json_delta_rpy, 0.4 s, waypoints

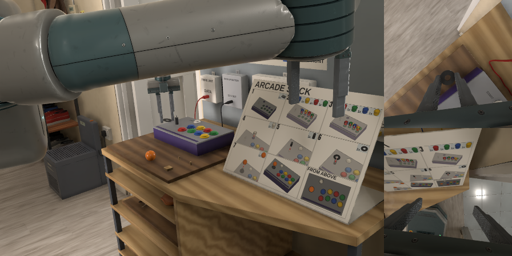R 677 -202 272, 0 0 -100, 0 -100 0, 128. L 605 584 63, 0 0 -100, 94 -33 0, 34. Base. Camera 125 -826 496, 37 88 -31, 91 -41 -8

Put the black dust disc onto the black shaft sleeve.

{"right": {"position": {"x": -0.2, "y": -0.5, "z": 0.0}}, "left": {"position": {"x": 5.9, "y": -67.0, "z": 62.7}, "rotation": {"roll": 0.2, "pitch": 0.4, "yaw": -11.7}, "grip": 0.00}, "base": {"forward": -0.2, "left": 0.0, "turn_left": 0.0}}
